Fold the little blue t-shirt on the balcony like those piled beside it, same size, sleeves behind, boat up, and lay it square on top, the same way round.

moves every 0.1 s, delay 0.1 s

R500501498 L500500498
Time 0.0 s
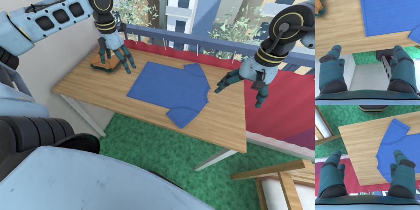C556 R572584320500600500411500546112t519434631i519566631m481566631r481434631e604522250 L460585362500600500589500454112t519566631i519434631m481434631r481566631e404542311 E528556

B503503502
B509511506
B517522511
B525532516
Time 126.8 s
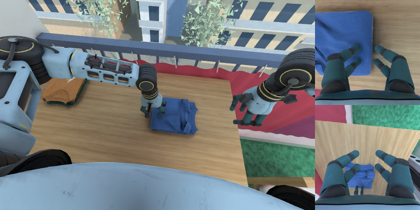C560 R577603300500600500495500400035t518474631i519526631m481526631r481474631e629545244 L498631318509600499401509514031t518524631i519477631m481476631r481524631e421554310 E508560

L499507498
L499507499
L500506499
hold
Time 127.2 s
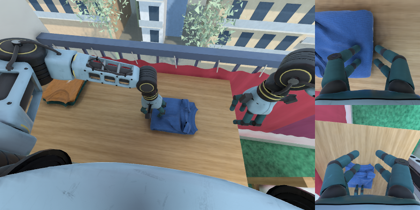C560 R577603300500600500495500400035t518474631i519526631m481526631r481474631e629545244 L498634318509600499401509514031t518524631i519477631m481476631r481524631e421555310 E508560

hold
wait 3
L499503499
hold
L500504499
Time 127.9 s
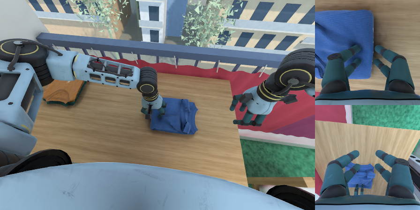C560 R577603300500600500495500400035t518474631i519526631m481526631r481474631e629545244 L498634318509600499401509514031t518524631i519477631m481476631r481524631e422556310 E508560

L500504499
hold
hold
Li500499500m500499501
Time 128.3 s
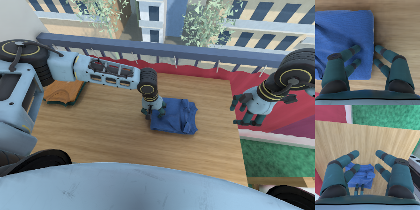C560 R577603300500600500495500400035t518474631i519526631m481526631r481474631e629545244 L498635318509600499401509514031t518524631i519477631m481477631r481524631e422556310 E508560

L499503500
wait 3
L500503499i500499500
Lm500499501
hold
Lm500498501
hold
Li500498501
hold
hold
L499504499500499501500m500497500
L499504499500499502500
L500504499500500503500
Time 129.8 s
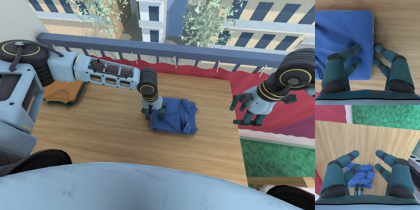C560 R577603300500600500495500400035t518474631i519526631m481526631r481474631e629545244 L499635318509600499401509513031t518524631i519476631m481477631r481524631e422556310 E508560

L500504500500500503500
L500504500501500504500
Li500498500
L499504499500500503500m500497502
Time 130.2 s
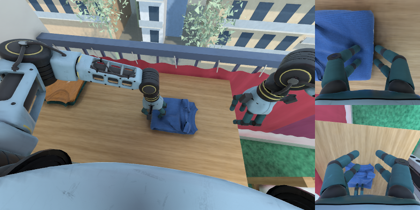C560 R577603300500600500495500400035t518474631i519526631m481526631r481474631e629545244 L499635319506600500401506513031t518524631i519476631m481477630r481524631e424556311 E508560

L499504500500500502500
hold
L499504499
L499503499
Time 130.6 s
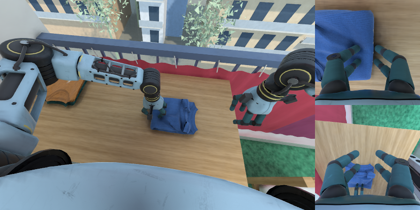C560 R577603300500600500495500400035t518474631i519526631m481526631r481474631e629545244 L499635319504600500401504513031t518524631i519476631m481477631r481524631e424556312 E508560

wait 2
Lt500495500i500504501m500504501r500496501
L501504499i500504500m500505500r500496500
L503503499t500495500i500505500m500505500r500495500
L503503499t500495500i500505500m500505500r500494500
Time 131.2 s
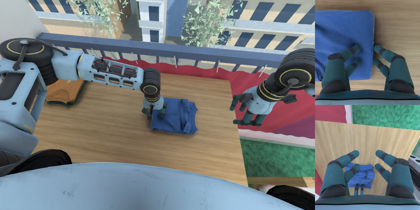C560 R577603300500600500495500400035t518474631i519526631m481526631r481474631e629545244 L499635318504600500401504513026t518520631i519478631m481478631r481521631e425556311 E508560

L503503499t500495500i500505500m500505500
L503504499t500494500i500504500m500504500r500495500
L502504499t500494500i500505500m500504500r500494500
L502503499t500494500m500504501r500494500
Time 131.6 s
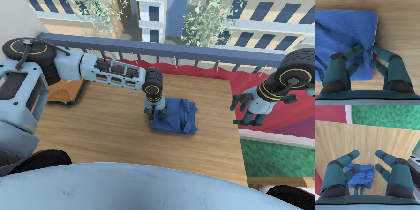C560 R577603300500600500495500400035t518474631i519526631m481526631r481474631e628545244 L500635318504600500401504513015t518514631i519484631m481484631r481516631e426556312 E508560

L502503499t500494500i500504501r500494500
Lt500494499i500504500m500504500r500493499
L501504499t500493499i500505500m500505500r500493499
Lt500493499i500506500r500492499
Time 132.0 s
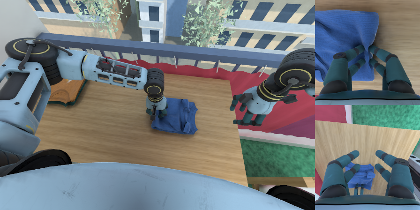C560 R577603300500600500495500400035t518474631i519526631m481526631r481474631e629545244 L502635318504600500401504513006t518509632i519487631m481488631r481512632e427556312 E508560

Lt500498499m500505500
L499503499i500501499m500505500r500497499
Lt500493497i500507497m500505498r500491496
Lt500483492i500522489m500519490r500476487
Lt500475486i500534479m500531479r500464476
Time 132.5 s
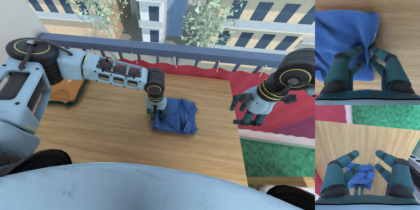C560 R577603300500600500495500400035t518474631i519526631m481526631r481474631e629545244 L502635318504600500401504513002t518507632i519488632m481491631r481510632e427556312 E508560

Lt500473482i500538473m500535474r500461471
hold
Lt500473483
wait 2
L500499499
L502497499
L503494499
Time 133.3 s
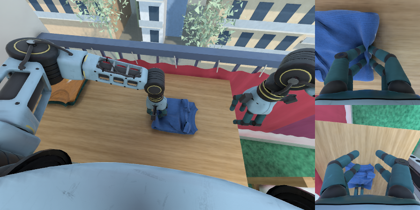C560 R577603300500600500495500400035t518474631i519526631m481526631r481474631e629545244 L502635318504600500401504513000t518506631i519490631m481492631r481509632e428556312 E508560

L504492499
L504489499500501500500
L505487499
L506486498
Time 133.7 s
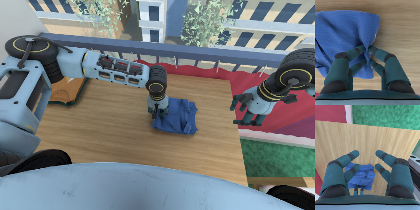C560 R576603300500600500495500400035t518474631i519526631m481526631r481474631e628545244 L503631318503600500401503514000t518506631i519490631m481492631r481509632e428555312 E508560

L506486498500500501500
L506485499
L507485499
L508485498500500501500
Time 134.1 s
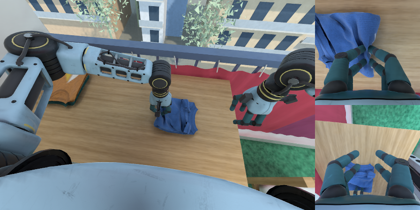C560 R576603300500600500495500400035t518474631i519526631m481526631r481474631e628545244 L506626317503600500401503514000t518506631i519490631m481492631r481509632e430553313 E508560

L508485498
L507485498
L507486498500500501500
L507487497
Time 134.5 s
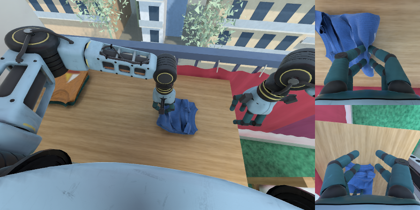C560 R576603300500600500495500400035t518474631i519526631m481526631r481474631e628545244 L509620317501600500401501514000t518506631i519490631m481492630r481509632e433551313 E508560

L507487498
L506488498
L506489498
L505491498500500501500
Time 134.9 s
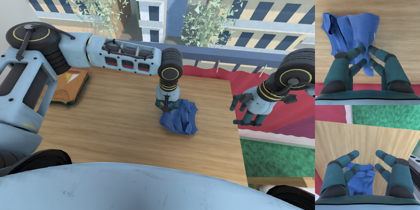C560 R576603300500600500495500400035t518474631i519526631m481526631r481474631e628545244 L511615317501600500401501514000t518506631i519490631m481492630r481509632e435549314 E508560

L505492499
hold
hold
L499500499m500534475
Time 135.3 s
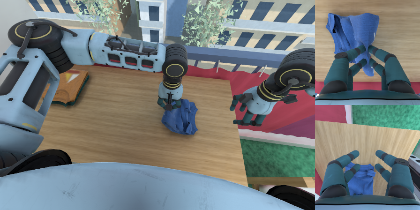C560 R576603300500600500495500400035t518474631i519526631m481526631r481474631e628545244 L513613316500600499401500514000t518506631i519490631m481492630r481509632e438547314 E508560

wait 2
L501498499e502494500
L503495498
L505491498
L506489498
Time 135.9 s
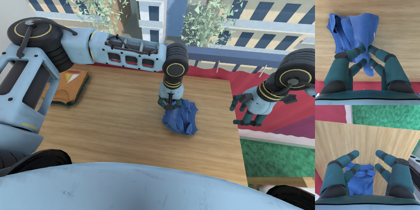C560 R576603300500600500495500400035t518474631i519526631m481526631r481474631e628545244 L514612316500600499401500514000t518506631i519490631m481492630r481509632e438546314 E508560

L506488498
L507487497
L507485498
L507484498501500499500
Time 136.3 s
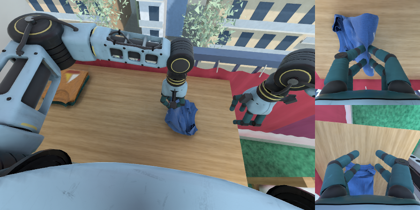C560 R576603300500600500495500400035t518474631i519526631m481526631r481474631e628545244 L516608316500600499401500514000t518506631i519490631m481492630r481509632e440544314 E508560

L507483498
L507483497
L507483498
L506482498
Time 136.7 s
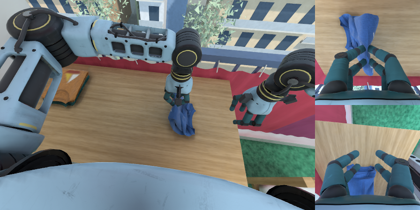C560 R576603300500600500495500400035t518474631i519526631m481526631r481474631e628545244 L519602315500600500401500514000t518506631i519490631m481492630r481509632e443542314 E508560

L505481498
L504481498500499500500
L503480498
L503480498
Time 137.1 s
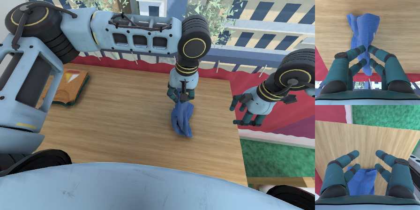C560 R576603300500600500495500400035t518474631i519526631m481526631r481474631e628545244 L522595315500600500401500514000t518506631i519490631m481492630r481509632e445539314 E508560

L502480499500499500500e504486497
L502481498
L502482499500499500500
L502482499500499500500
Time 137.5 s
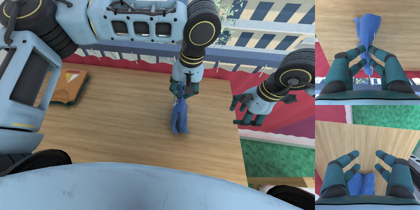C560 R576603300500600500495500400035t518474631i519526631m481526631r481474631e628545244 L523587315500600500401500512000t518506631i519490631m481492630r481509632e446535313 E508560

L501483499
L500484498500499500500
L500485499
L499486499
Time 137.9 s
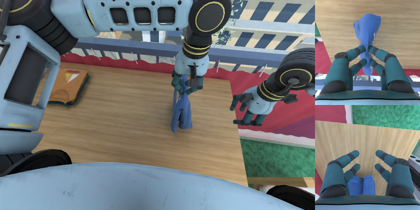C560 R576603300500600500495500400035t518474631i519526631m481526631r481474631e628545244 L524581315500600500401500511000t518506631i519490631m481492630r481509632e447532312 E508560

L499487499500499500500
L499489499
hold
L499497499
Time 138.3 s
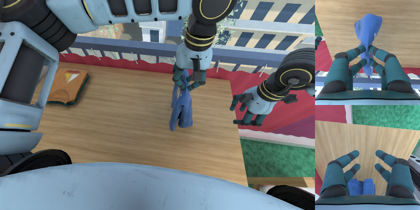C560 R576603300500600500495500400035t518474631i519526631m481526631r481474631e628545244 L524576315500600500401500510000t518506631i519490631m481492630r481509632e448530312 E508560

hold
hold
hold
hold
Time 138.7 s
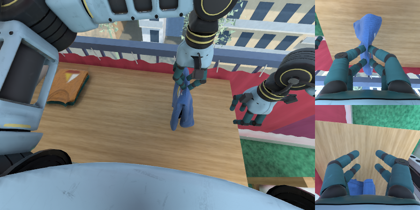C560 R576603300500600500495500400035t518474631i519526631m481526631r481474631e628545244 L524575315500600500401500510000t518506631i519490631m481492630r481509632e448530312 E508560

hold
hold
hold
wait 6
B503506500
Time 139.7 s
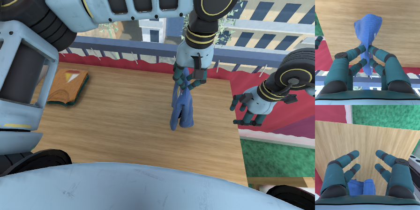C560 R576603300500600500495500400035t518474631i519526631m481526631r481474631e628545244 L524575315500600500401500510000t518506631i519490631m481492630r481509632e448530312 E508560

B508519500
B514534499
L493501503500500499500 B518544499
B520549499
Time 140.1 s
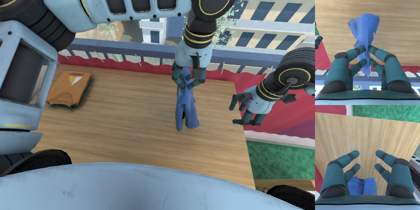C560 R575603300499600500495500400035t518474631i519526631m481526631r481474631e628545244 L523575315500600500401500510000t518506631i519490631m481492630r481509632e447530311 E508560

L498501499 B520547500
B517539500
B511526500
B504511499
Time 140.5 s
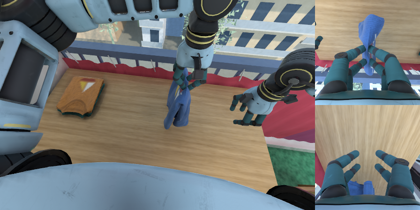C561 R577603299500600499495499400035t518474631i519526631m481526631r481474631e631545242 L525575314501600500401501510000t518506631i519490631m481492630r481509632e451530310 E508560

hold
hold
hold
hold
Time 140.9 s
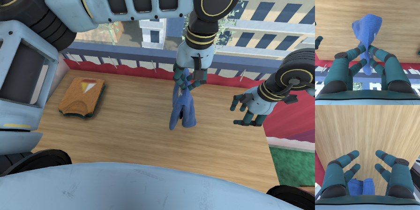C560 R576603300499600500495500400035t518474631i519526631m481526631r481474631e628545244 L524575315500600501401500510000t518506631i519490631m481492630r481509632e447530312 E508560

hold
hold
hold
hold
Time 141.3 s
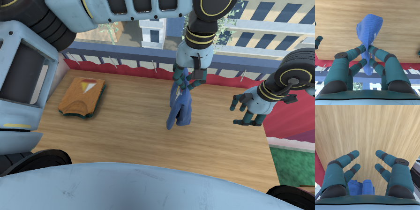C560 R577603300500600500495500400035t518474631i519526631m481526631r481474631e629545244 L524575315500600500401500510000t518506631i519490631m481492630r481509632e448530311 E508560

hold
hold
hold
hold
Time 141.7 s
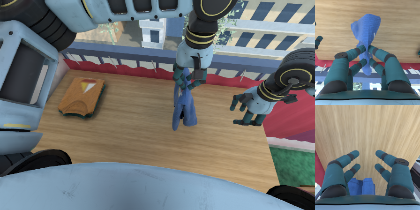C560 R576603300500600500495500400035t518474631i519526631m481526631r481474631e628545244 L524575315500600500401500510000t518506631i519490631m481492630r481509632e448530312 E508560

hold
hold
hold
hold
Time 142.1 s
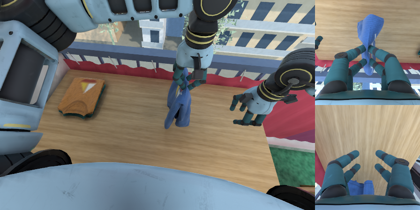C560 R576603300500600500495500400035t518474631i519526631m481526631r481474631e628545244 L524575315500600500401500510000t518506631i519490631m481492630r481509632e448530312 E508560

hold
hold
hold
hold
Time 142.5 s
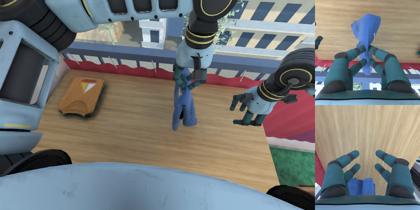C560 R576603300500600500495500400035t518474631i519526631m481526631r481474631e628545244 L524575315500600500401500510000t518506631i519490631m481492630r481509632e448530312 E508560

hold
hold
hold
hold
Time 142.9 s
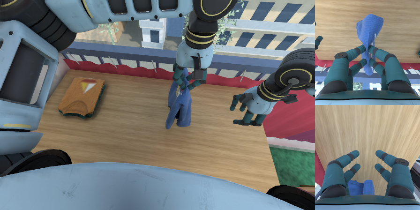C560 R576603300500600500495500400035t518474631i519526631m481526631r481474631e628545244 L524575315500600500401500510000t518506631i519490631m481492630r481509632e448530312 E508560

hold
hold
hold
hold
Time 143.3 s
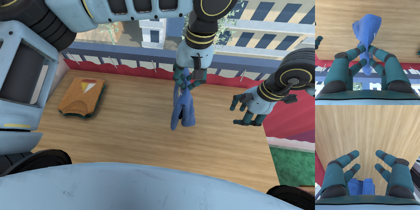C560 R576603300500600500495500400035t518474631i519526631m481526631r481474631e628545244 L524575315500600500401500510000t518506631i519490631m481492630r481509632e448530312 E508560

hold
hold
hold
hold
